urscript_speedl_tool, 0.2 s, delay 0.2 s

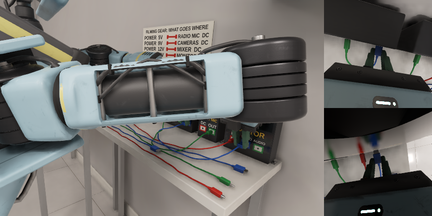R 267 256 595, 26 94 23, 66 0 -75, 19. L 107 258 792, 26 93 25, 66 1 -75, 19. Base. Camera 309, 1 25 97, 100 -5 0

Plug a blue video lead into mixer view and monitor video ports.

speedl(in_tool([-0.031, 0.001, -0.013, 0.00, 0.00, 0.00]), a=5) # right
rq_move(255) # right
speedl(in_tool([-0.028, 0.000, -0.011, 0.00, 0.00, 0.00]), a=5) # left
rq_move(255) # left
set_base([0.003, 0.000, 0.00])
